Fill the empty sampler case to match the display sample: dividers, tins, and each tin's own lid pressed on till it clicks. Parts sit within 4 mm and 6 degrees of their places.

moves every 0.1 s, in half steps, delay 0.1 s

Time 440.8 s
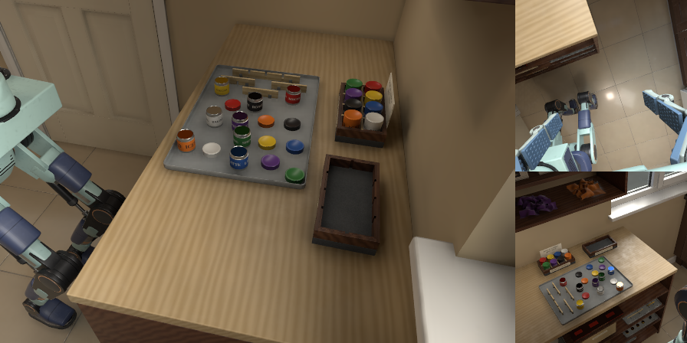C544 R383606353500600501473501404138e344523431

hold
B503498501
B510493505
B520486510
B530480515
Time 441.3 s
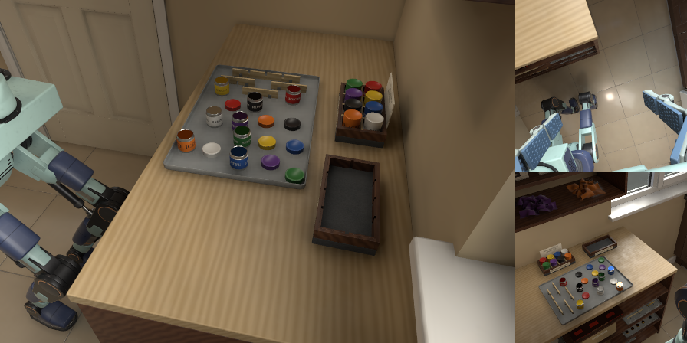C544 R386605351500600500474500404138e346523429

B538474518
B544470521
B548468523
B549468524
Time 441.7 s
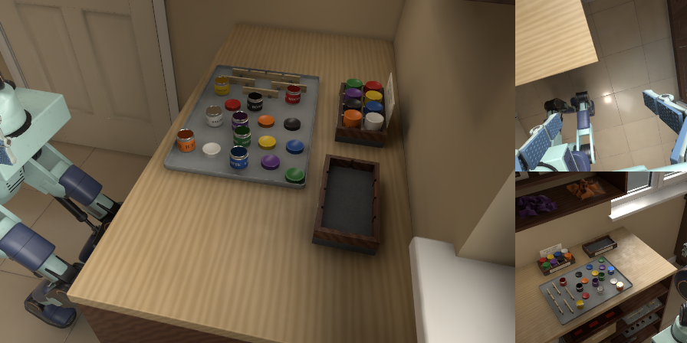C544 R405606339500600501479500402138e359523416

B548468524
B545469523
B539473519
B533478516
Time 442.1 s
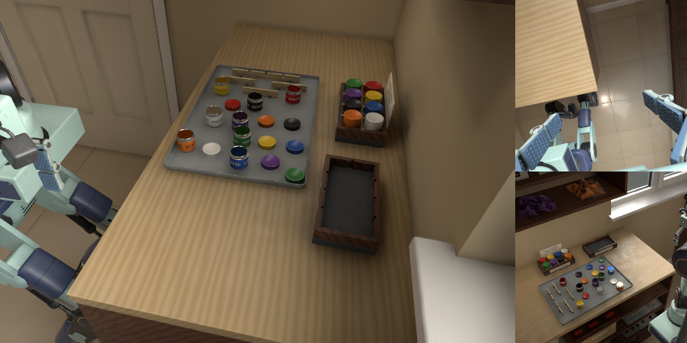C544 R427606327499600501485501401138e378523400

B525484512
B514490507
hold
hold
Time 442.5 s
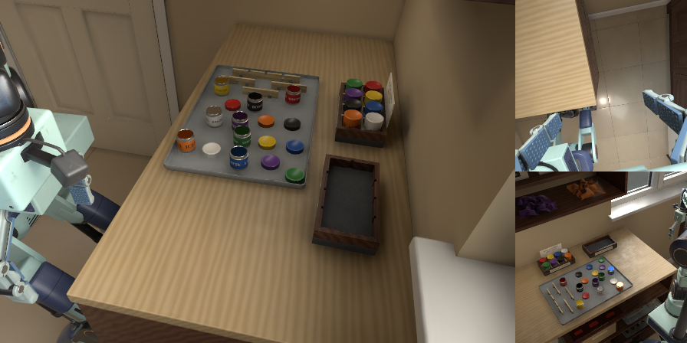C544 R440606321499600501489501401138e389523391

hold
hold
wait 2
R500498500
R500490500e500490500
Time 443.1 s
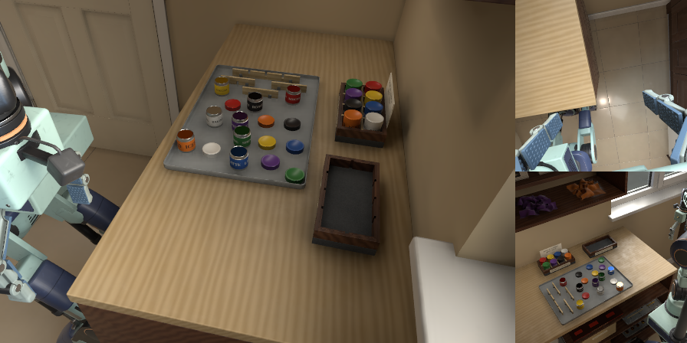C544 R440606321499600501489501401138e388523391

R500478500e500476500
R500464500e500464500
R500454500e500460500
R500448500e500458500
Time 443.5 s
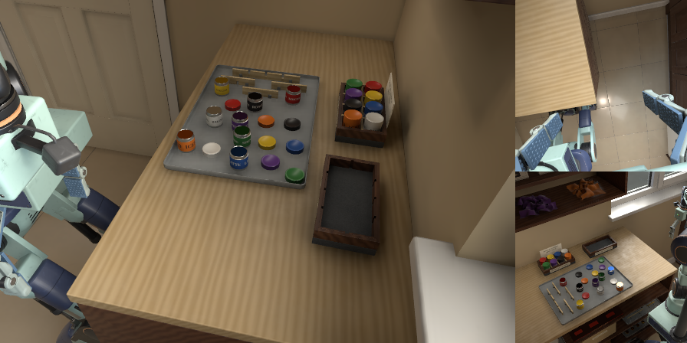C544 R440602321500600501489501401138e388518391

R500454500e500458500
R500456500e500458500
R500458500e500458500
R500458500e500458500
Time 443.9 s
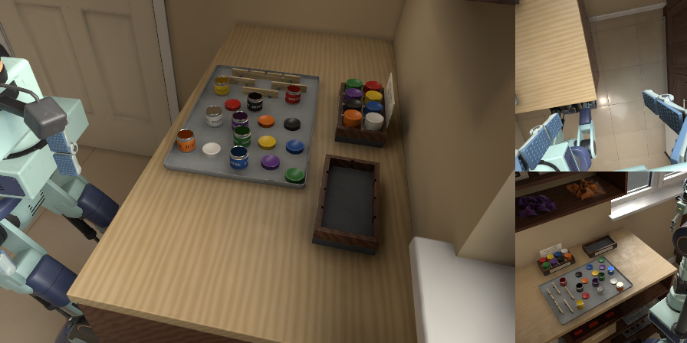C544 R440592321500600501489501401138e388509391

R500460500e500458500
R500460500e500460500
R500460500e500460500
R500462500e500460500
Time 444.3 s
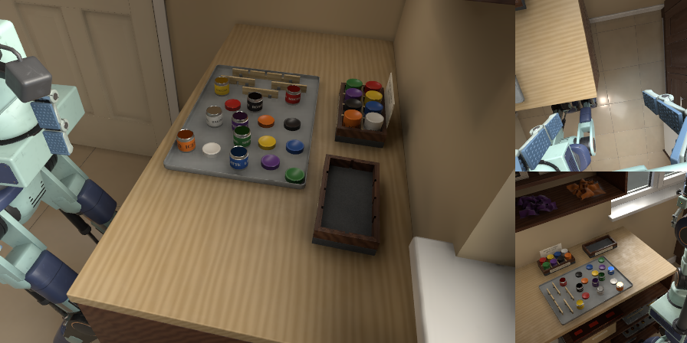C544 R440581321499600501489501401138e388500391

R500462500e500460500
R500466500e500458500
R500476500e502462498
R500490500
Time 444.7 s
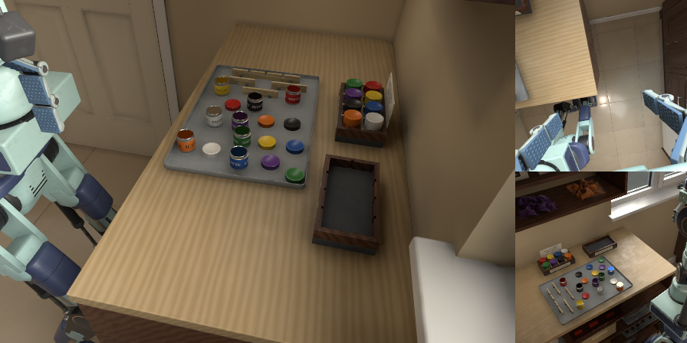C544 R440574321500600501489501401138e388492391

hold
hold
hold
hold
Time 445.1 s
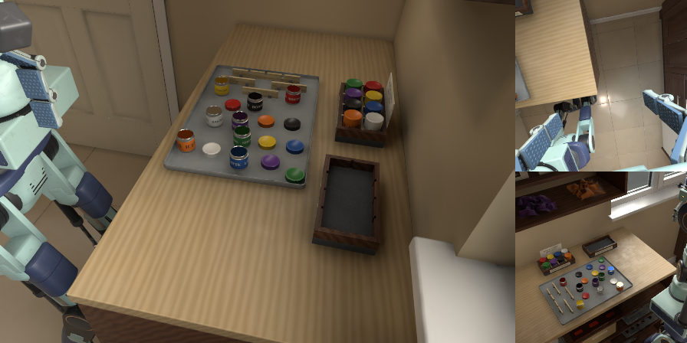C544 R440572321499600501489501401138e389489391

R510508529500500500460
R522520562500500498460
R531528589500500498460
R532530597500502498460
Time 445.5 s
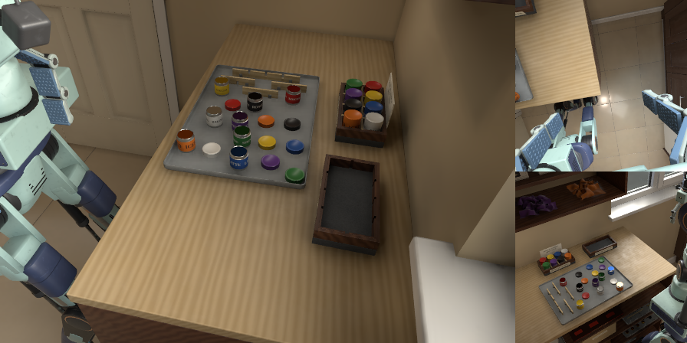C544 R442574327500600501489501401133e387488394

R535532600500502498460
R537534604500500498460
R537534604502500498460
R535534602502500498460
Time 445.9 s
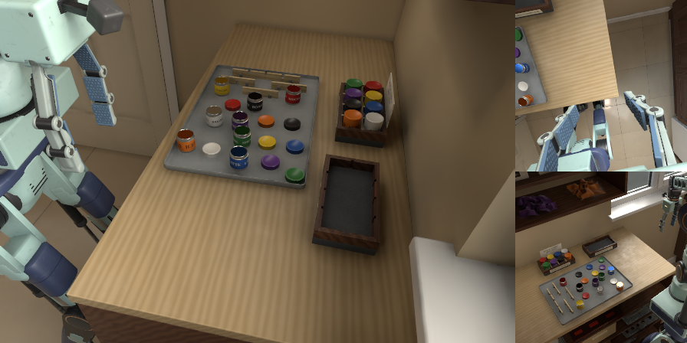C544 R449581349501600499488499401079e383487403

R535532600501502496462
R535532602
R535532602
R535534602502500498500
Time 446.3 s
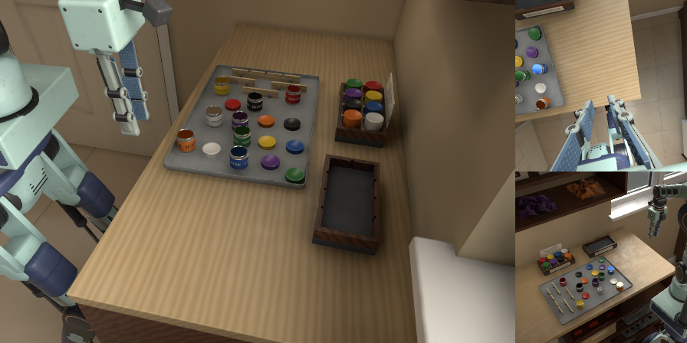C544 R456588368503600499487500401029e381486407

R537534602501500496500
R535532602
R535532602502502498500
R535534602502502498500
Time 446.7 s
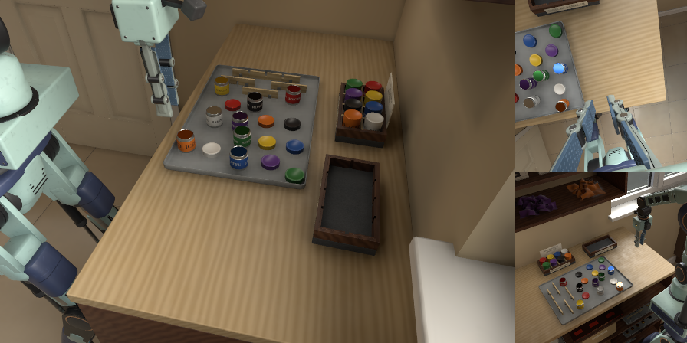C544 R463595390504600499487500401026e384486408

R537534602501500496500
R535532602501500496500
R535534602
R535534600501500496500
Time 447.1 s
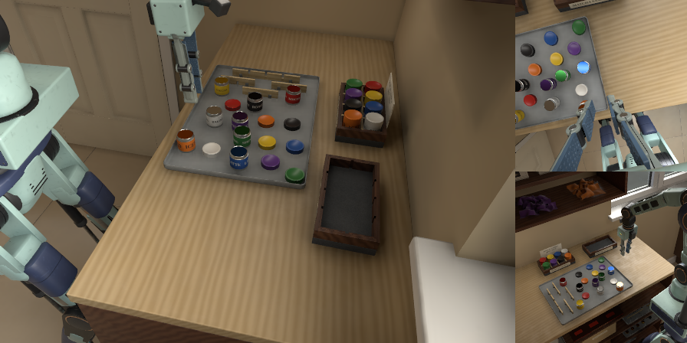C544 R472603416506600499486500401026e393488408

R537534602
R535532604501502496500
R535532602
R535532602
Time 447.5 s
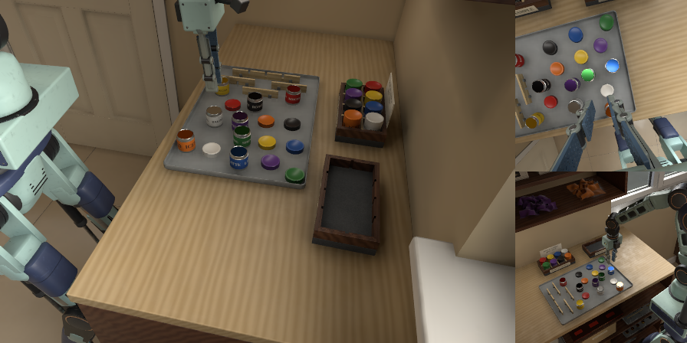C544 R480611438507600499485500401026e406492411

R535532600500500496500e565534532
R537534602
R535534600501500496500
R535534602
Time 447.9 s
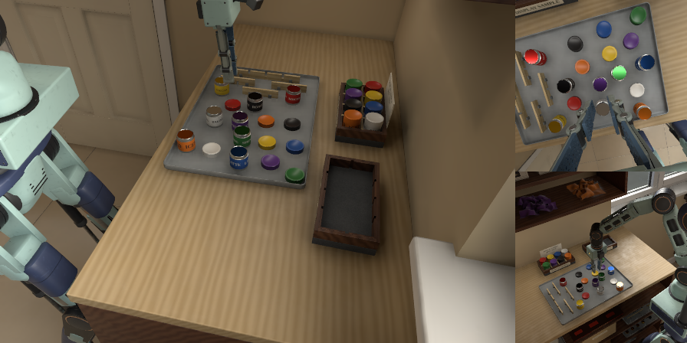C544 R487618460509600498484499401026e421500418

R535532600501502496500
R537532602
R537534602
R537534602501500496500
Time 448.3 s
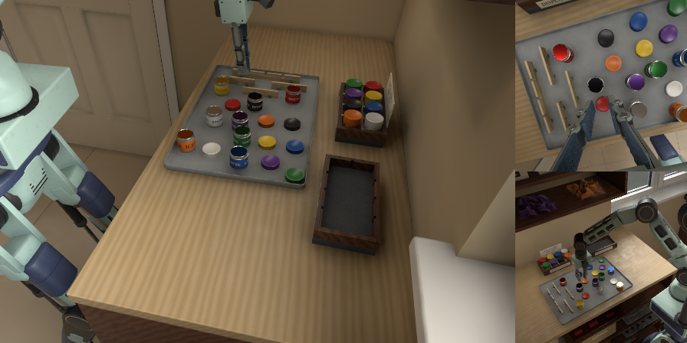C544 R494625482510599498483500401026e432511431

R535532602
R535532600500500496500
R537534602500502496500
R535534598501502496500
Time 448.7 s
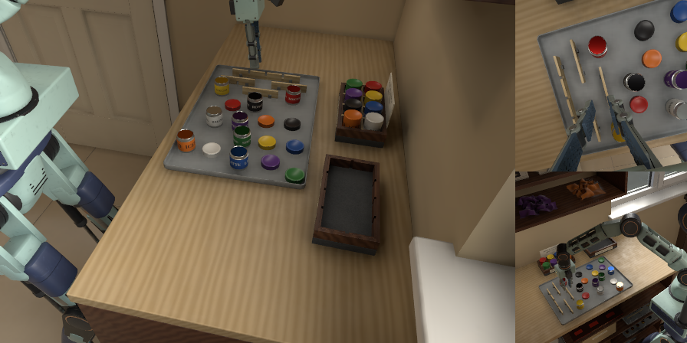C544 R502632504511599497483499401026e440527447

R528530577501500496500
R519526552
R511514527
hold
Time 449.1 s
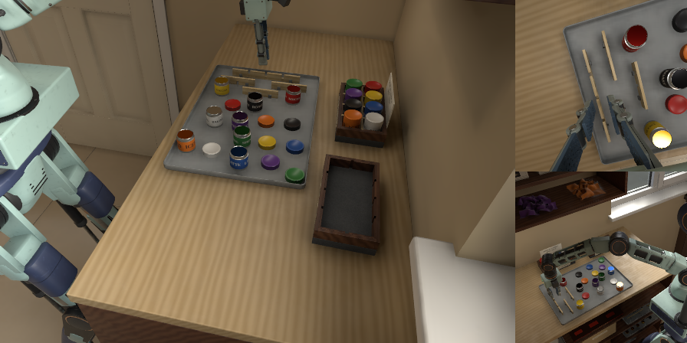C544 R508639521513599497482499402026e442545460

R502500500502500498500
hold
hold
R500522500501500510492
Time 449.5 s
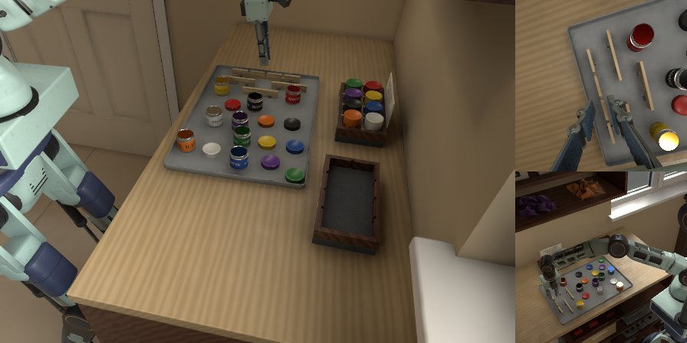C544 R508640522514599497482500402026e442546461

R498544500502498520500
R498560498504498520500
R498558498504500514500
R498538500
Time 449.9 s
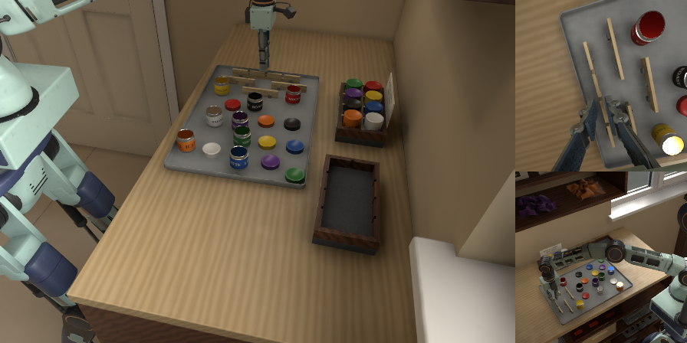C544 R508646522505600499483500401018e445557462

R500520502500500502482
R500506500
R500504498
hold
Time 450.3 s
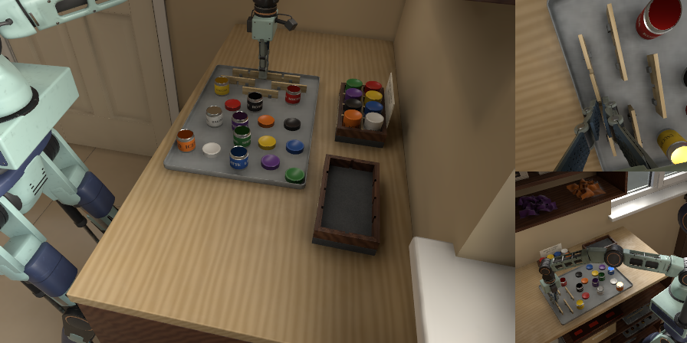C544 R508653522500600500483500402007e446563462

hold
R502470498
R503438492500498500500
R507430463500488500500
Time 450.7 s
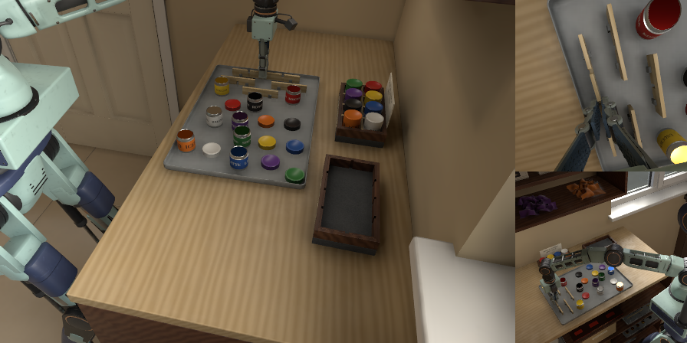C544 R508652522500600500483500402005e446562462

R514446432500478500500
R522470406498472502500e519434425
R525488396498470502500e520450421
R524500390498466500500e520456421
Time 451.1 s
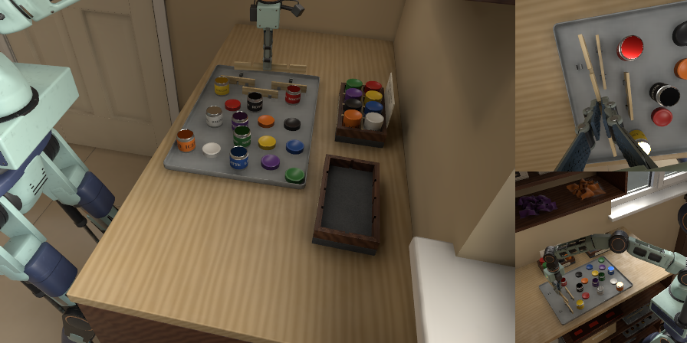C544 R511640509501600500497500400005e448546451

R524500390498466500500
R524498390498466500500
R526498390496466500500
R524500390498468500500
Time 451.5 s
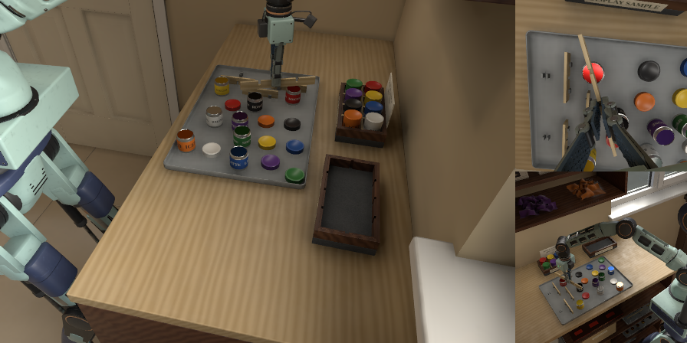C544 R516640485501600499522499402005e452537434

R524500390498468500500
R524500390498466500500
R524498390496466500500
R524498390496468500500
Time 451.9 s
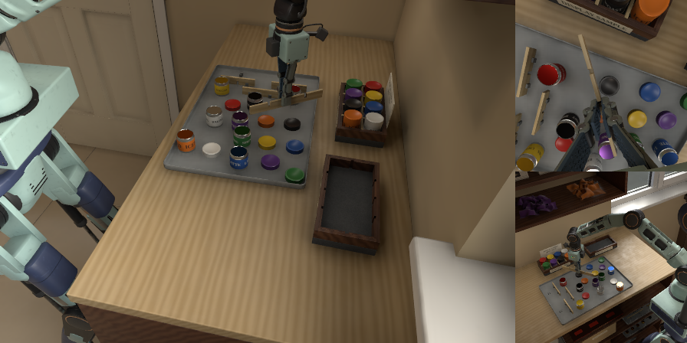C544 R521640465501600499543498410005e453533420

R524500390498466500500e501502429
R524500390498466500500
R524500390498466500500
R525498392498468500500
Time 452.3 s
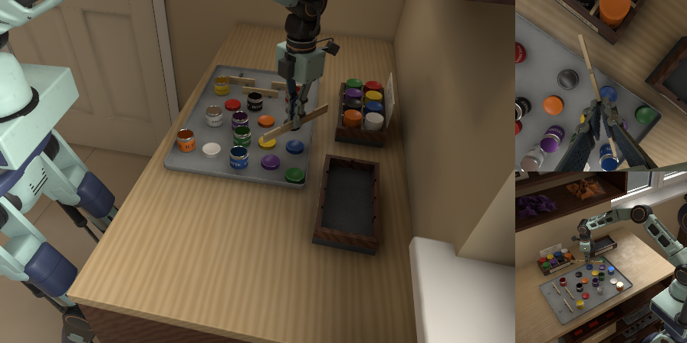C544 R526639441502600498564497423005e453533405

R525500392498468498500
R529500392498466498500
R535500395500466498500
R548498401498466498500
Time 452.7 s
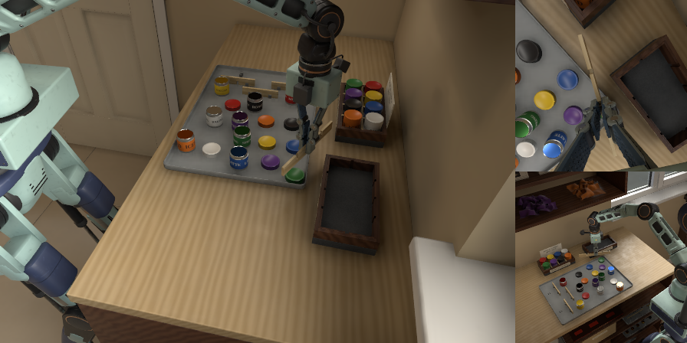C544 R533639415503600498583496444005e453536393

R561498408498466498500
R563500422498470498500
R560500430498472498500
R550502445498476498500
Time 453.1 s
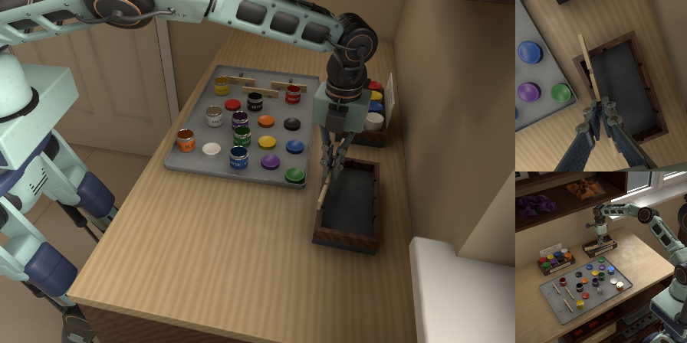C544 R545639395504600499594496466005e457549387

R534510465498484498500
R518512484
R507506495498498498500
hold
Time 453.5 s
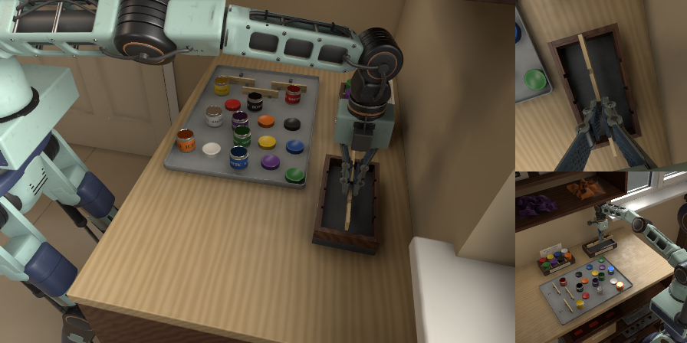C544 R552641386504600499597495478005e461564391

hold
hold
R502504502504498500500
R503508506
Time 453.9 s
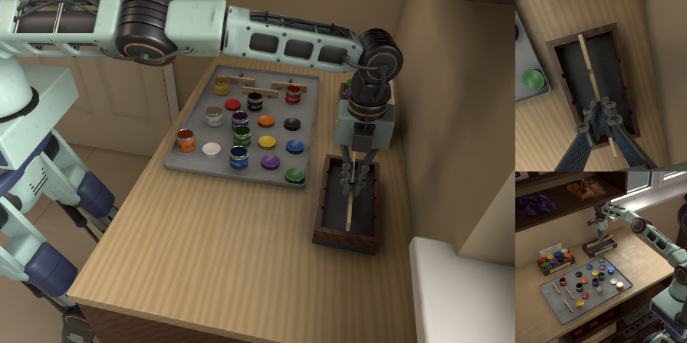C544 R552641386505600498597495478005e461564392

R502508504504498500500
R500504502
R500504498
R500506500
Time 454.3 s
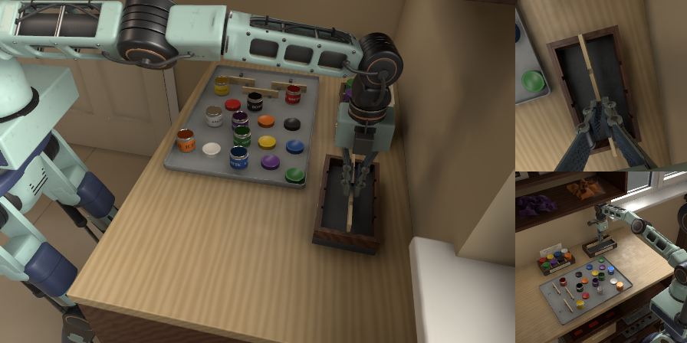C544 R553642387505600501598495480005e461565391

hold
R498504502
R496504500
R494504501
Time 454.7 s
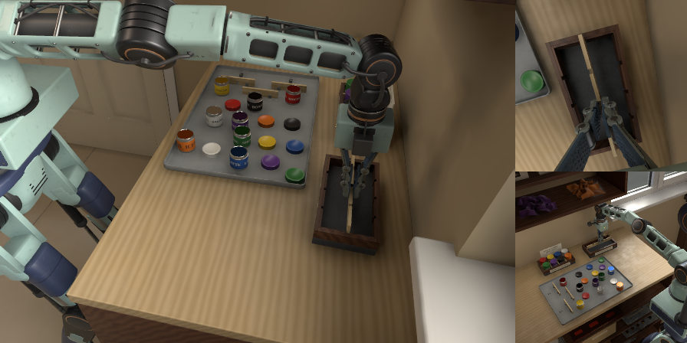C544 R553643387506600501598495480005e461565391

hold
R498504500
R500506500
R502508500
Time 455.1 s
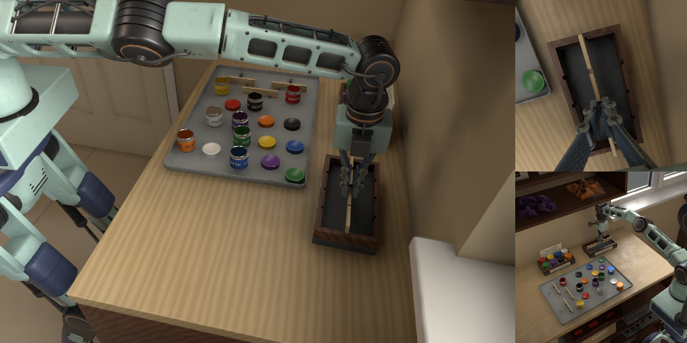C544 R552643387506600501598495480005e461563390

R502508500498502500500
hold
hold
R502488500
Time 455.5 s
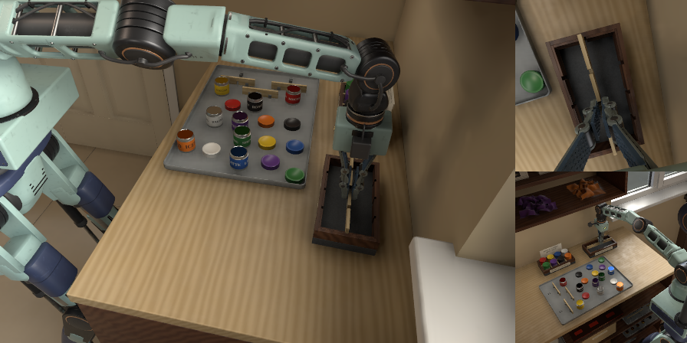C544 R552644387506600502598495479005e461564390

R502476500
R500478500
hold
hold
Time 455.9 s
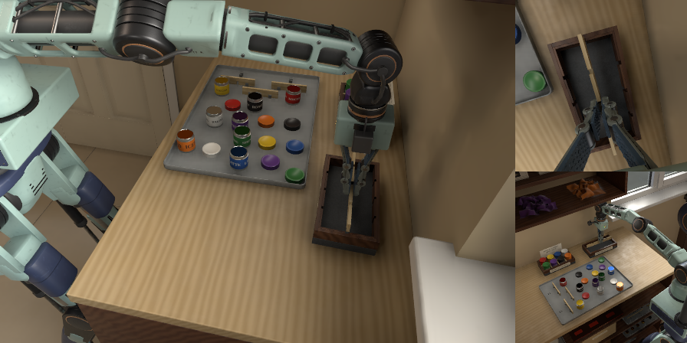C544 R552641387506600501598495479005e461563391

hold
hold
R500506502496500502500
R500510504492502503500
R500512504494502503500
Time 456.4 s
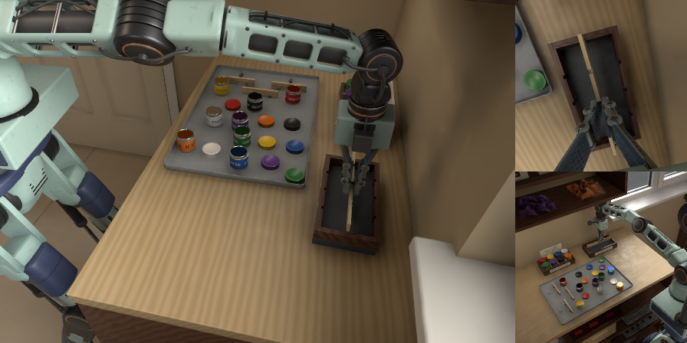C544 R552641387505600500598495479005e461564392

R500510500
hold
R504504498
R504504498
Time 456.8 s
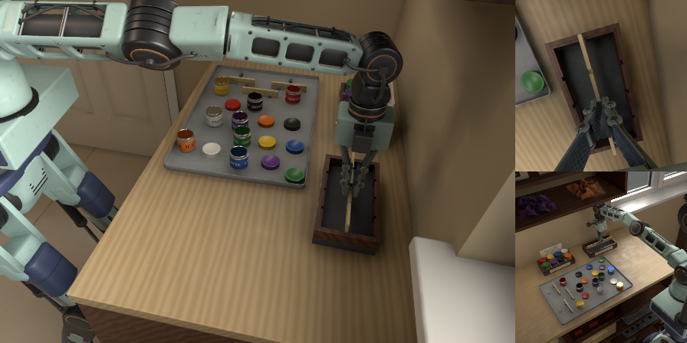C544 R552643387504600497598496478005e462567394

R504504500
R506502499e504528518
Re504530520
R504504500e502500498
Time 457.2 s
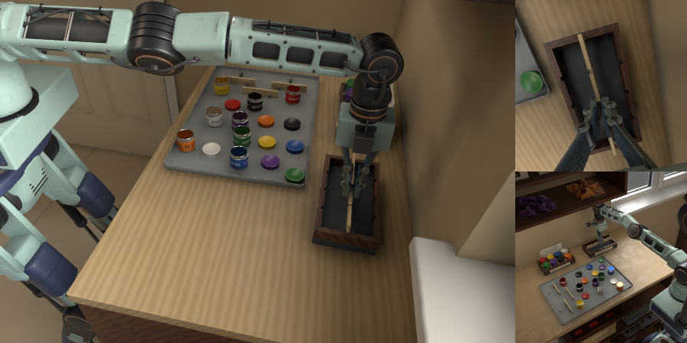C544 R553643387503600498598496478005e463572397

R500506500
hold
R500502500
hold
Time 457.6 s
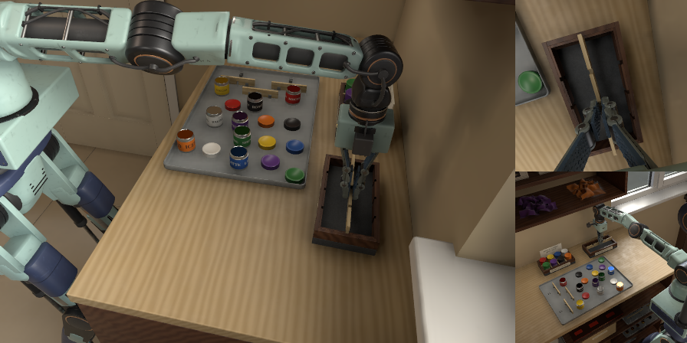C544 R553644387503600497598496478005e463570396

hold
R500508500
R500518500
R500522500
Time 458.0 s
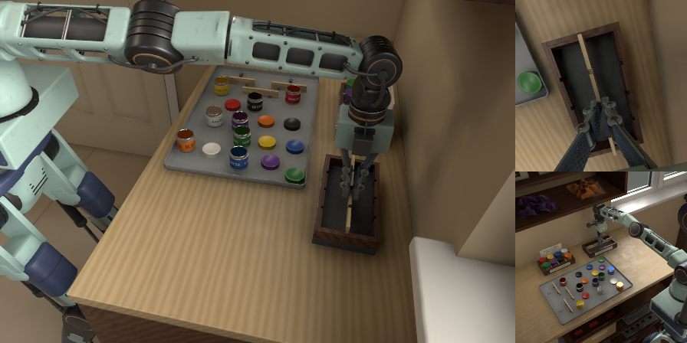C544 R553645387504600497598496478005e463570395

R500520500
R500514500
R500506500
hold
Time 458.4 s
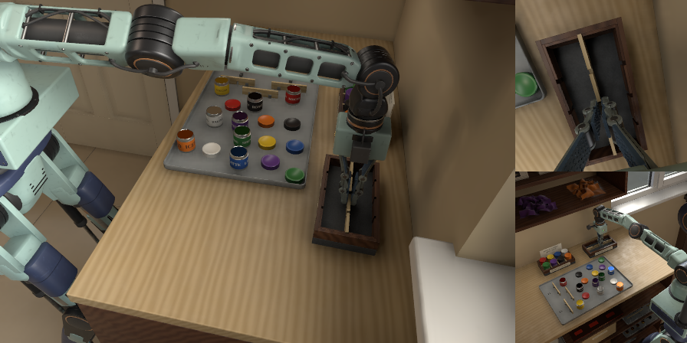C544 R553649387504600497598496478005e463571395

hold
R500502500500500500510
hold
hold
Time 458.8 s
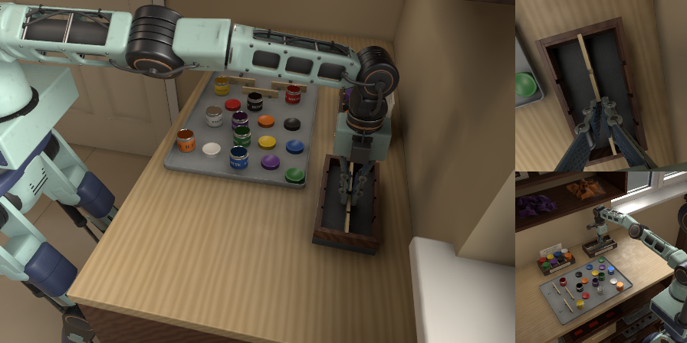C544 R553649387504600497598496478006e463572395

hold
R500494500
R500468502
R497442508500504500510
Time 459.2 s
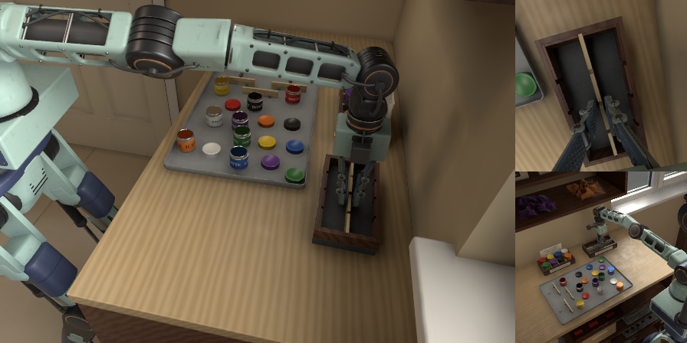C544 R553649387504600497598496478016e463571395

R484448532500514500500
R473466554500522500500
R465482571502528502500
R460492584502532502500
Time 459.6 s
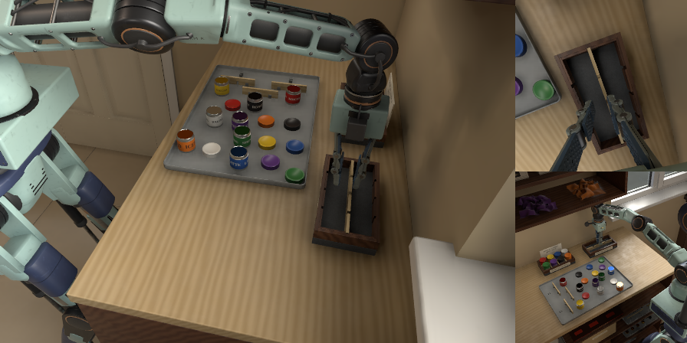C544 R550639393504600497595495470026e460557393

R457502588502534502500
R457502590502536502500
R457502592502536502500
R457502592502536500500
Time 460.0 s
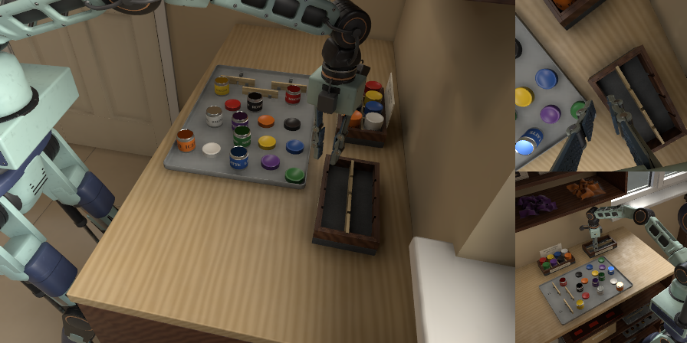C544 R542638409502600497586496449026e457543396

R455502590502536500500e490468532
R455500592502536502500
R457502590502536502500
R457502592502536502500
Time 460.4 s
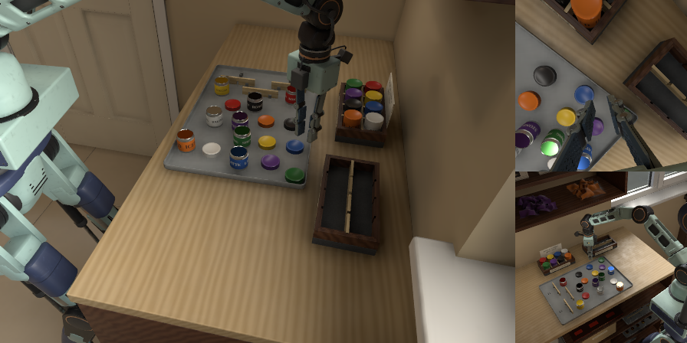C544 R531639432501600497567497426026e454536404

R457502592502536502500
R457502592502536500500
R457502590502536500500
R457500590502534500500
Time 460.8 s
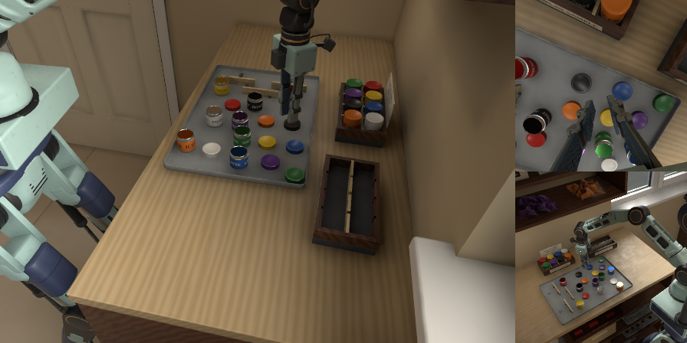C544 R522639452500600498544498410026e452531415

R457502592502534500500
R457502592502536500500
R457502592504536500500
R457502588502536500500
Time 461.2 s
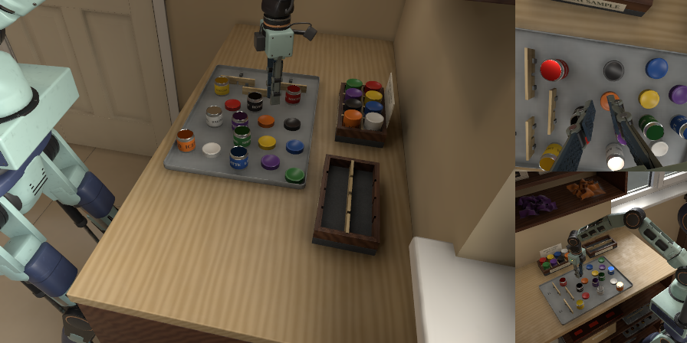C544 R512640471500600498519498402026e449529427

R455502590502536502500e486502550
R455500592502536500500e486504550
R463510577502530500500
R476524551502520500500
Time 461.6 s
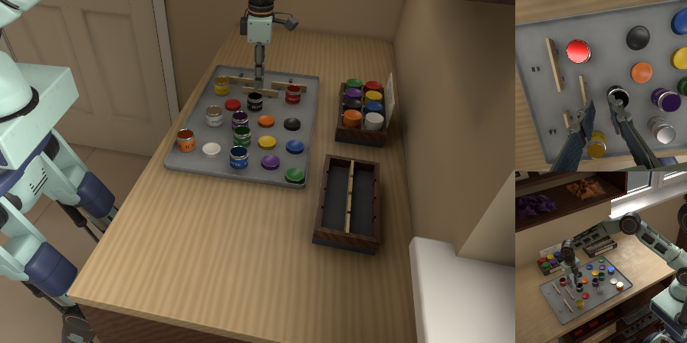C544 R504640488500600499495499400026e445529438

R487526528502510500500
R495514511
hold
R500500498500500500500
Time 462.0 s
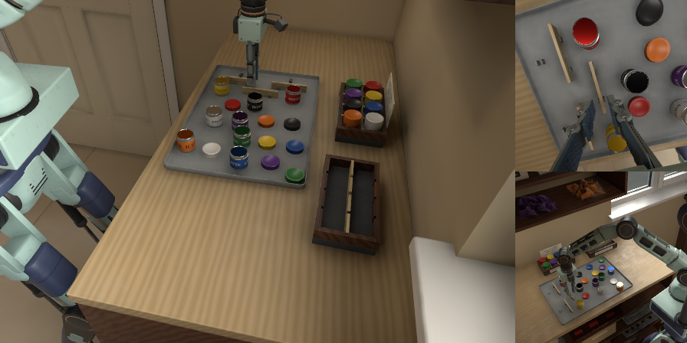C544 R499644498500600500483500402026e445531443

hold
hold
R502528500500500500492
R504552500
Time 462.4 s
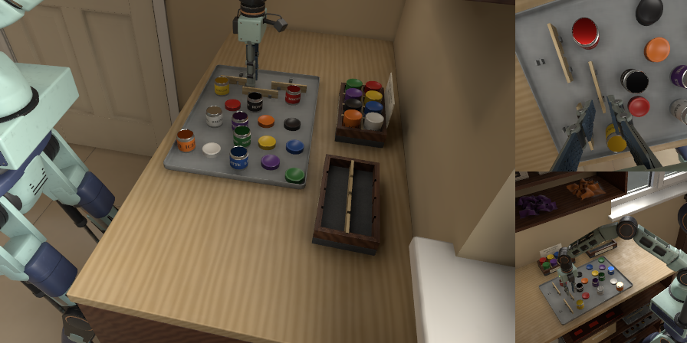C544 R499644498501600500482500402026e445531443

R504544500
R502518500500500500482
R500504500
R500504500
